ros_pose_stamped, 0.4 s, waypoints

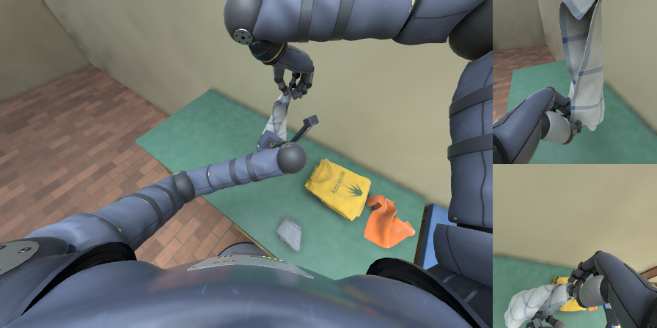R 531 -88 1253, 7 -13 -99, 46 -87 15, 0, tips 16 42 123, 21 57 125, 4 56 124, -12 52 122, -28 54 109. L 501 -90 1058, 44 -37 -82, -64 -77 0, 0, tips 16 -43 122, 21 -57 124, 4 -57 124, -13 -55 122, -28 -57 109. Base. Head 3 58. Camera 119 3 1528, 53 3 -85, 5 -100 0
right_pose: {position: {x: 0.5313, y: -0.0885, z: 1.2530}, orientation: {x: 0.968, y: 0.240, z: 0.019, w: 0.070}}
right_gripper: {position: 0.0000}
right_thumb: {thumb_x: 0.0158, thumb_y: 0.0424, thumb_z: 0.1226}
right_index: {index_x: 0.0208, index_y: 0.0569, index_z: 0.1254}
right_middle: {middle_x: 0.0039, middle_y: 0.0565, middle_z: 0.1242}
right_ring: {ring_x: -0.0124, ring_y: 0.0523, ring_z: 0.1218}
right_little: {little_x: -0.0279, little_y: 0.0542, little_z: 0.1087}
left_pose: {position: {x: 0.5011, y: -0.0900, z: 1.0580}, orientation: {x: 0.896, y: -0.326, z: 0.284, w: 0.105}}
left_gripper: {position: 0.0000}
left_thumb: {thumb_x: 0.0158, thumb_y: -0.0425, thumb_z: 0.1222}
left_index: {index_x: 0.0206, index_y: -0.0568, index_z: 0.1242}
left_middle: {middle_x: 0.0040, middle_y: -0.0569, middle_z: 0.1244}
left_ring: {ring_x: -0.0126, ring_y: -0.0551, ring_z: 0.1219}
left_little: {little_x: -0.0279, little_y: -0.0571, little_z: 0.1094}
base: {forward: 0.0000, left: 0.0000, turn_left: 0.000}
head: {pan: 0.052, tilt: 1.014}

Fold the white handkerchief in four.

right_pose: {position: {x: 0.5314, y: -0.0884, z: 1.2529}, orientation: {x: 0.968, y: 0.240, z: 0.019, w: 0.070}}
right_thumb: {thumb_x: 0.0164, thumb_y: 0.0514, thumb_z: 0.1192}
right_index: {index_x: 0.0210, index_y: 0.0504, index_z: 0.1229}
right_middle: {middle_x: 0.0041, middle_y: 0.0548, middle_z: 0.1234}
right_ring: {ring_x: -0.0124, ring_y: 0.0522, ring_z: 0.1218}
right_little: {little_x: -0.0278, little_y: 0.0542, little_z: 0.1088}
left_pose: {position: {x: 0.5013, y: -0.0901, z: 1.0588}, orientation: {x: 0.896, y: -0.326, z: 0.283, w: 0.105}}
left_thumb: {thumb_x: 0.0164, thumb_y: -0.0513, thumb_z: 0.1193}
left_index: {index_x: 0.0208, index_y: -0.0525, index_z: 0.1230}
left_middle: {middle_x: 0.0040, middle_y: -0.0548, middle_z: 0.1240}
left_ring: {ring_x: -0.0126, ring_y: -0.0529, ring_z: 0.1219}
left_little: {little_x: -0.0277, little_y: -0.0553, little_z: 0.1090}
head: {pan: 0.049, tilt: 1.014}
